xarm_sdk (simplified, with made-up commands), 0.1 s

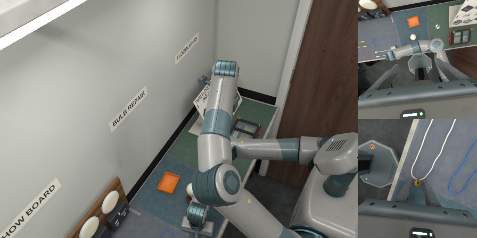R 461 199 14, 0 0 -100, 97 26 0, 39. L 461 -5 547, 0 0 -100, 0 -100 0, 128. Base. Camera 208 673 1329, 38 -60 -71, -87 -49 -6
right.set_servo_cartesian([461.3, 198.7, 13.9, -180.0, -0.1, 105.0])
right.set_gripper_position(262)
left.set_servo_cartesian([460.5, -4.6, 547.4, -180.0, 0.1, 0.0])
left.set_gripper_position(850)
base.move(0.0, 0.0, 0.0)

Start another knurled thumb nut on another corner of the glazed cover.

right.set_servo_cartesian([461.0, 198.7, 14.0, -180.0, -0.1, 104.9])
right.set_gripper_position(96)
left.set_servo_cartesian([460.5, -4.7, 547.4, -179.9, 0.1, 0.0])
